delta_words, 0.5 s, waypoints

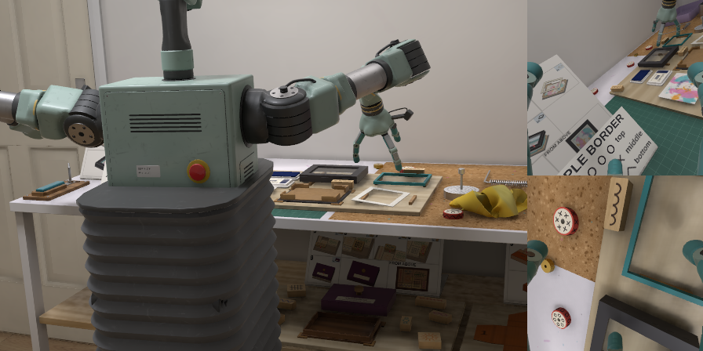R 317 428 2072, 24 89 38, -60 44 -67, 139, tips 0 -77 147, 67 39 147, -67 39 147. L -383 284 2001, 89 10 45, 46 -11 -88, 142, tips 0 82 147, 71 -41 147, -71 -41 147. Base. Camera 1313, -1 22 97, 100 5 0

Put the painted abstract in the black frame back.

R left 191 down 3 near 52 tipnear 5 cw 35 tipleft 13 open 1t500500500i500500500m500500500 L right 0 B500500500
